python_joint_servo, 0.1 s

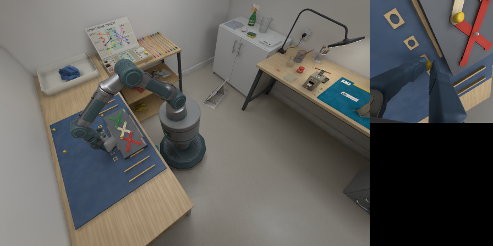R joints -1 30 93 13 68 -49, 561 63 892, -19 21 -96, -67 69 28, 13. Torso joints 48. Base. Camera 406 668 1778, -31 -46 -83, -81 59 -2
arm.servo_j([-0.020, 0.528, 1.620, 0.228, 1.189, -0.851])
arm.gripper.move(0.013)
torso.move(0.048)
base.move(0.000, 0.000, 0.000)

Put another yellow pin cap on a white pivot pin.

arm.servo_j([-0.021, 0.405, 1.788, 0.230, 1.157, -0.863])
arm.gripper.move(0.010)
